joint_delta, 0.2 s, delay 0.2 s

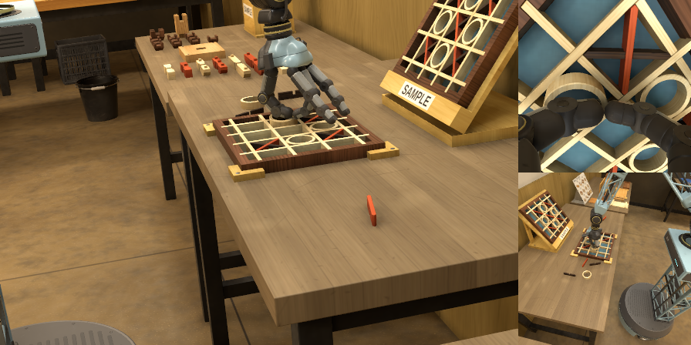R joints 16 47 3 112 -24 17 59, 666 -162 41, 8 -10 -99, 64 -76 12, 0, tips 0 -13 158, 30 108 169, 0 10 161, -30 109 169. Torso joints 623. Camera 141 -1736 508, 25 91 -34, 95 -30 -9

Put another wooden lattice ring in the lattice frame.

R459497465502494500523500t500502499i500500500m500495497r500506495
